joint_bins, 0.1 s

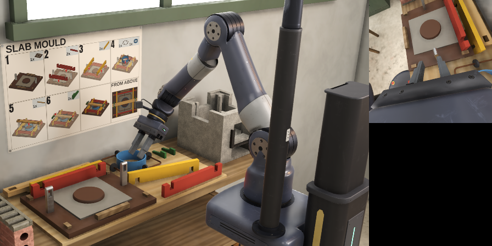R joints -1 40 95 -129 -56 -122, 486 155 143, 0 65 -76, 100 -1 -1, 34. Torso joints 460. Base. Camera -774 1233 879, 65 -67 -35, -71 -71 4

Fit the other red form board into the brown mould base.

138 123 137 125 126 118 87 128 128 128 128
